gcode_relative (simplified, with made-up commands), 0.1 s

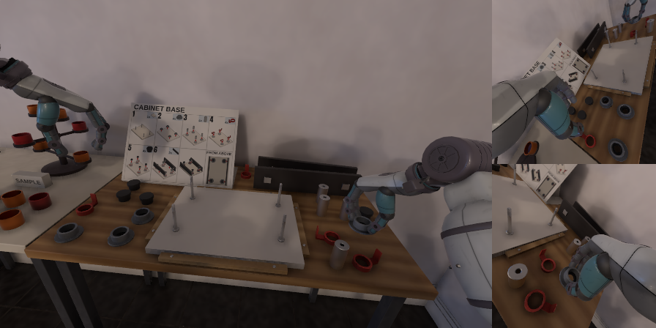R 829 -248 73, 0 0 -100, 75 66 0, 37, tips 21 31 153, 34 86 154, 9 91 155. L 609 456 222, 0 0 -100, -92 38 0, 52, tips 21 -22 153, 30 -94 155, 6 -94 154. Camera 282 -114 436, 85 32 -43, 38 -93 5

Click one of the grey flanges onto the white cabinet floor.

T1 G91 G1 X-11.5 Y20.6 Z11.4 A0.4 B0.2 C0.8 S21.7
T2 G91 G1 X0.0 Y-0.1 Z0.0 A0.0 B0.0 C0.0 S52.0
